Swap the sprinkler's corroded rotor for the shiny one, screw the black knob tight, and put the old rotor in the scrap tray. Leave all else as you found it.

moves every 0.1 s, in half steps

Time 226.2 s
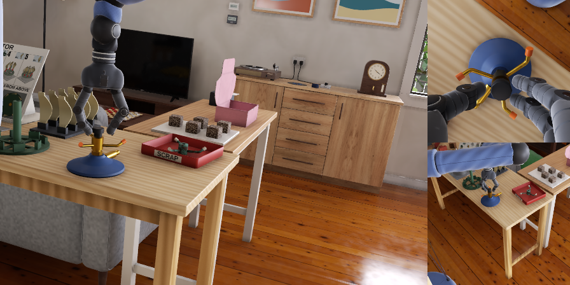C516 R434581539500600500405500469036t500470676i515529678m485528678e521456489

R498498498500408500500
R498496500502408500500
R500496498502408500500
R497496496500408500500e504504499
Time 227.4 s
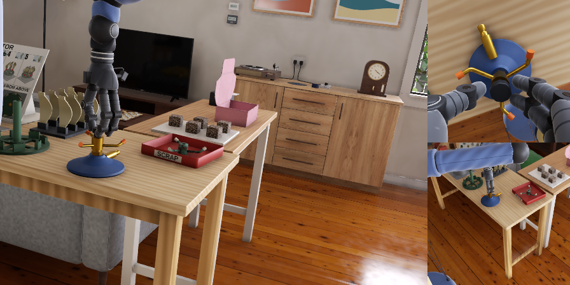C516 R433581539500600500578500438036t500470676i515529678m485528678e520455490

R497496494500408500500
R497496496500408500500
R499496496500408500500
R501498494500408500500
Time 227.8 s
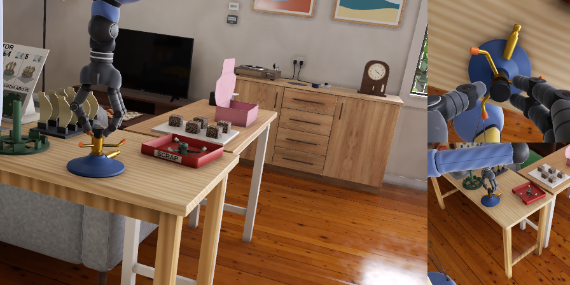C516 R432581539500600500600500504036t500470676i515529678m485528678e519455490

R501498494500408500500t500505500i500495500m500495500
R499496496500408502500e502504498
R501496496500410502500t500505500i500495500m500495500
R502496498502438500500t500505500i500495500m500495500
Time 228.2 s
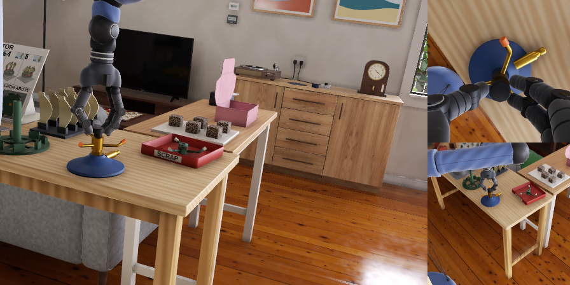C516 R433581538499600500573501568027t500475676i515524678m485524678e520455489

Rt500502500i500499500m500499500
R500498498500498500500t500502499i500499499m500498499
R500498498t500506497i500497498m500496498
R500496498500502500500t500511496i500493498m500492497
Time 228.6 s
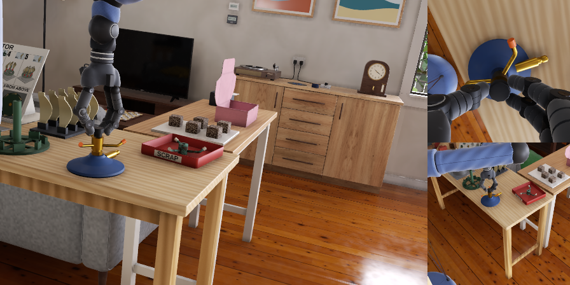C516 R433581538500600500566500575023t500476676i515522677m485521678e520455490

R500496498500532500500
R500496498500570500500
R498496498500588500500t500511497i500494499m500492498
R498496500500592500500i500494498
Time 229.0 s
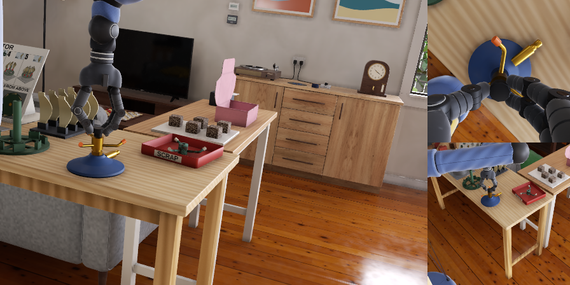C516 R432581538500600500592500540021t500477676i515520677m485521677e520455490

R500496500500592500500
R500496500500594500500e502508500
R500496500500594500500
R500498500500592500500
